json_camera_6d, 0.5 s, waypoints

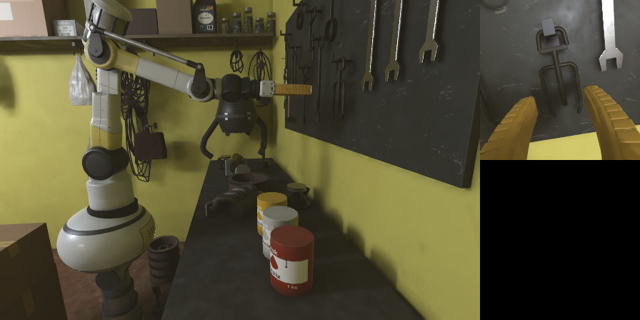R 231 -240 853, 100 2 6, 6 21 -98, 66. Camera 503, -3 -98 -21
{"arm": {"position": [0.231, -0.240, 0.853], "rotation": [0.029, -0.978, -0.206, 0.055, 0.207, -0.977], "gripper": 0.066}}

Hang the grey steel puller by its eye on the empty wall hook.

{"arm": {"position": [0.201, -0.239, 0.852], "rotation": [0.034, -0.978, -0.204, 0.054, 0.206, -0.977], "gripper": 0.111}}
